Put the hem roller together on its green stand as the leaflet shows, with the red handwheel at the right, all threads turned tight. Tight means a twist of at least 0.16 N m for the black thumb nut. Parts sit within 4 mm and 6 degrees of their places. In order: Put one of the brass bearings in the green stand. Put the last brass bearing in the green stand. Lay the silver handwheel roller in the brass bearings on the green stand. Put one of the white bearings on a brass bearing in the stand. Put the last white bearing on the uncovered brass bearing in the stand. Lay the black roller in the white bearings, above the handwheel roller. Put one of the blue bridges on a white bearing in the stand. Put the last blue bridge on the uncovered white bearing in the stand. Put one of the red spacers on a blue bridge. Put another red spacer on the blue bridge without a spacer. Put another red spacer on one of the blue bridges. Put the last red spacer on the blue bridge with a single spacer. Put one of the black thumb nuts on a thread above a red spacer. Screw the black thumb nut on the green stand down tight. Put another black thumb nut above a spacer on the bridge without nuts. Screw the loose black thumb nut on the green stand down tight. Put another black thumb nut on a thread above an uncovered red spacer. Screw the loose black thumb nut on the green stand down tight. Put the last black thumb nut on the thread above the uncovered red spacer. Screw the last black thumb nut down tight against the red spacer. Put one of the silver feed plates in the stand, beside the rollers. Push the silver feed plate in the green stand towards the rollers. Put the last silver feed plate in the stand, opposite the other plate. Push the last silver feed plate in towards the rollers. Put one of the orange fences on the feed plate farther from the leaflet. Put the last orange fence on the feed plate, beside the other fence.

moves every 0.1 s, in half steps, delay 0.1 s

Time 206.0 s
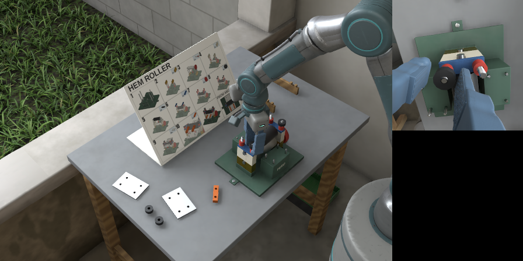C546 R538765487500600500457500590035e591633446

R493498487499378502500
R497498484498376501500
R500498482498376501500
R502498481500378500500
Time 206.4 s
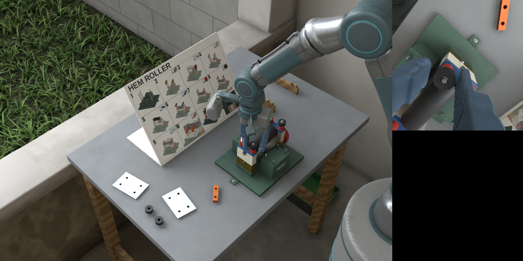C546 R536765484500600500403500523035e590633445

R506498482500378500500
R510496484498376500500
R515496487498376499500
R515498491498386499465
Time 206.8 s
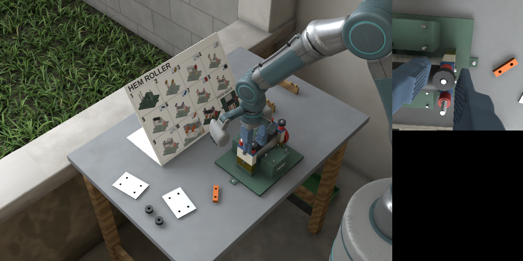C546 R536765481500600501421500439035e591632443

R512498498500428500500
R507498505500480500500
R501498508500546500500
R496498506500596500500
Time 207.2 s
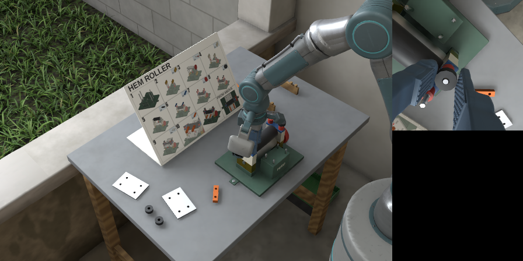C546 R538765480500600501463501407025e592631442

R495498507500620500500
R496498511501624502500
R499498512502624501500
R501498512502624501500
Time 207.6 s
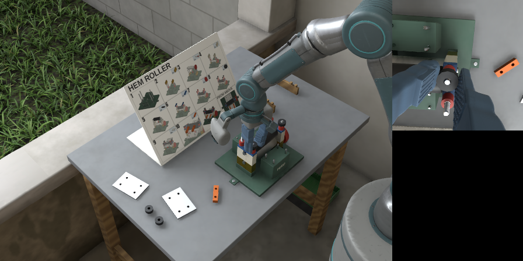C546 R537765482500600500409500459024e591632444

R504498511502624500500
R506498512502622500500
R509498510502622500500
R512498510502624499500
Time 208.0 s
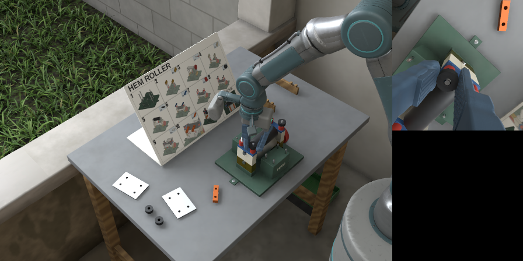C546 R537765484500600500411500545024e591633445

R514498507502624499500
R515498504500622500500
R517498501500622500500
R516498499500616498512
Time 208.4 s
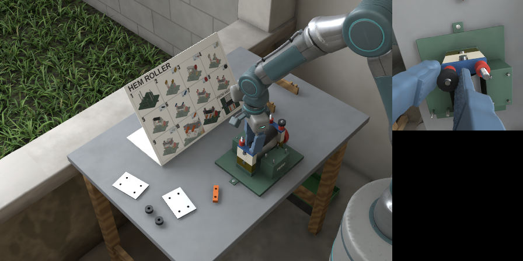C546 R539765486499600500479500598023e592632445

R512498500500574498500
R507498503500520498500
R498496505500454500500
R489498506500404500500
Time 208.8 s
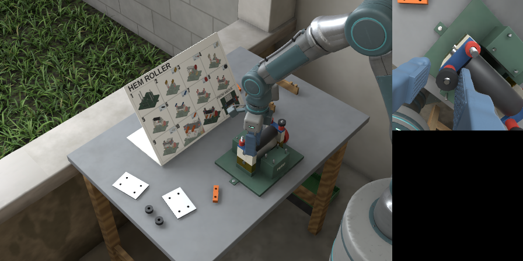C546 R541765486500600500533500595035e593632445

R486498501500380500500
R486498496500376500500
R488496491500376500500
R488496488500376500500
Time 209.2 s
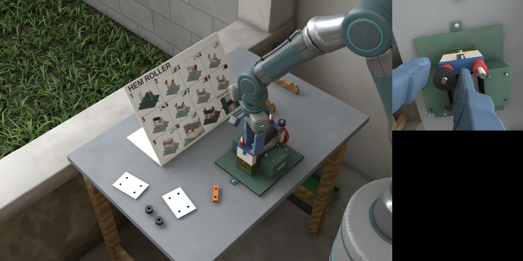C546 R538765487500600500457500590035e591633446

R491498485500376500500
R496498483500376500500
R500498482498378501500
R502498483498378500500
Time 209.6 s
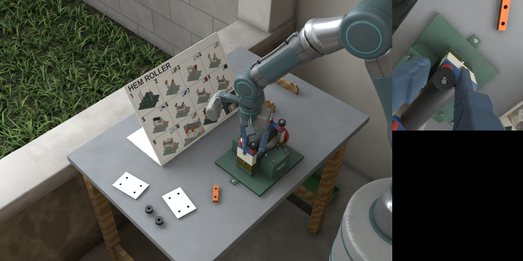C546 R536765484500600501403500523035e590633445

R506498484498378500500
R510496484500376500500
R515496487500376500500
R516498489498386499500
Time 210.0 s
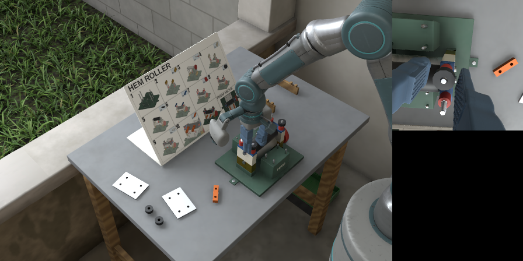C546 R536765481500600501421500439035e591632443

R511498494499428498500
R505498497500472500500
hold
hold
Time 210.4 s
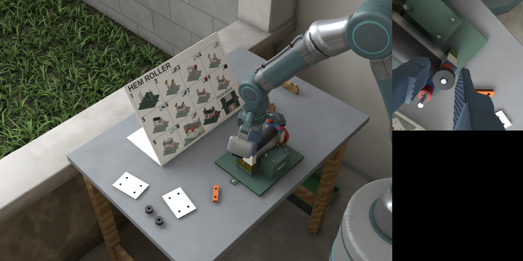C546 R538765479500600501465501406035e592631442

R503498503500500500465
R505498507500508500500
R501498508500550500500
R496496506500596500500
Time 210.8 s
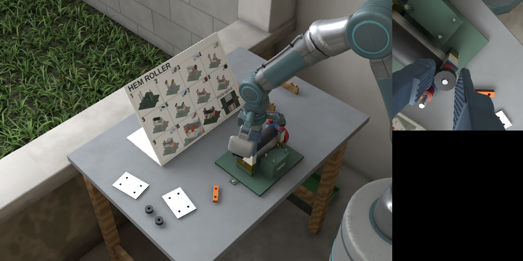C546 R538765480500600501464501407024e592631442

R493496508500620500500
R495496509500624500500
R499496512502624501500
R501496512502624501500
